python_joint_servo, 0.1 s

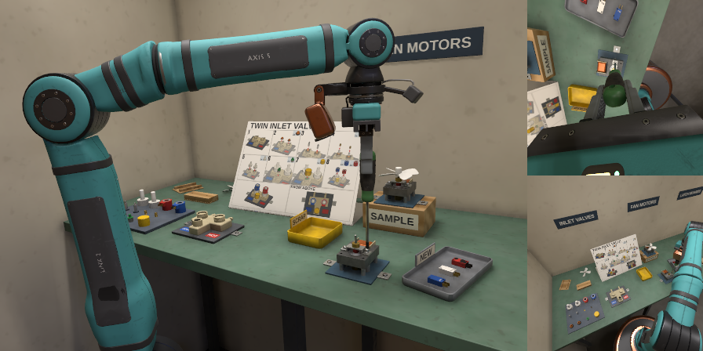R joints 46 -11 98 0 93 -165, 392 -346 230, 0 0 -100, -88 -48 0, 31. Camera -300 -704 411, 72 65 -24, 66 -75 -7
arm.servo_j([0.806, -0.191, 1.712, -0.003, 1.619, -2.875])
arm.gripper.move(0.031)

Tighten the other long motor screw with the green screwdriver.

arm.servo_j([0.806, -0.191, 1.721, -0.003, 1.611, -2.849])
arm.gripper.move(0.022)
